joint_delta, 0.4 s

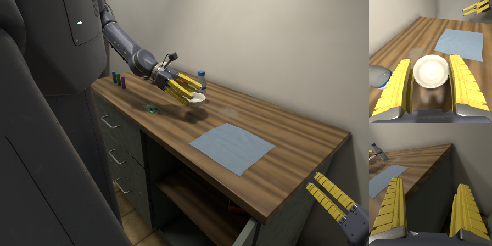R joints 23 28 -31 76 128 -65 136, 616 -122 367, 27 93 -26, 85 -35 -39, 110. L joints -45 69 -12 135 -44 -26 -79, 338 329 430, 81 -40 -42, -44 -90 0, 82. Camera 226 -444 768, 8 86 -51, 100 -9 0

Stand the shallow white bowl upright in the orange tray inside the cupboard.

L480484468532475482470481
